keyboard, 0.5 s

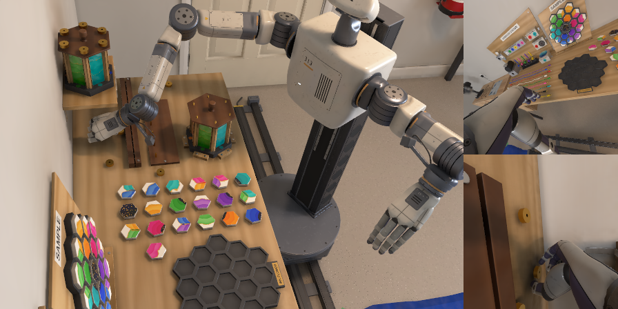R -323 1183 1109, -45 76 47, -75 -3 -67, 22, tips 14 21 124, 15 73 125, 6 44 74, -10 40 66, -21 39 60. L 464 889 607, 0 100 0, 77 0 64, 96, tips 15 12 123, 21 -106 124, 4 -106 125, -13 -107 122, -28 -104 102. Base. Camera 1197, 8 74 67, 99 -11 0

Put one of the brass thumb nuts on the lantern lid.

R> x10 thumb 0 7 -1 index 1 -7 0
